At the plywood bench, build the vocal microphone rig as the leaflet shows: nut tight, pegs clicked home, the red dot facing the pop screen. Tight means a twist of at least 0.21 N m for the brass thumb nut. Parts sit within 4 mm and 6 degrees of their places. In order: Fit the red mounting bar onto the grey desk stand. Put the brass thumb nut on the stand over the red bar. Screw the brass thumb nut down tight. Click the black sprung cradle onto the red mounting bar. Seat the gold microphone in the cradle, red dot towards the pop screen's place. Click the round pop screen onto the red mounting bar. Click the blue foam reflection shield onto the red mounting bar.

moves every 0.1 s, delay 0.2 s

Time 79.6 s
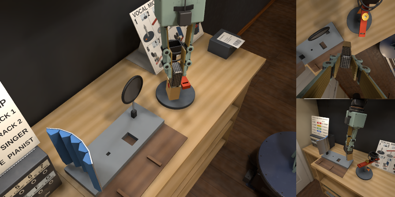C548 R528644414502599486599500513033e626493437

R533477546501527500500
R526477546501529500500
R513480545501531500500
R501482544500531501500
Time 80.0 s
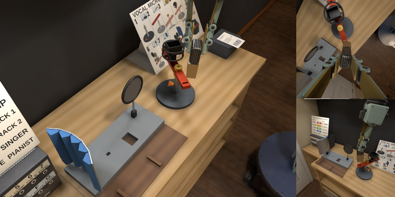C548 R543635432494599487597503475033e646481445

R487486541499531502500
R477488539498531502500
R470489538498532503500
R467490537497531504500
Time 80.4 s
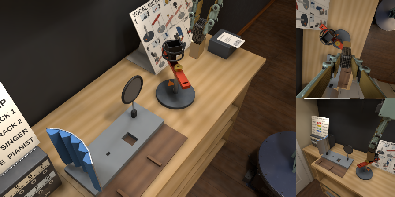C548 R543628449486598489576503436033e651479451

R469494535497529505500
R472500532497527505500
R480509522498519503500
R490516510499509502500
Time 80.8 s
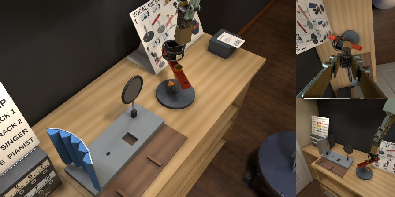C548 R530625464478597491543501410033e647481457

R496514503
hold
hold
hold
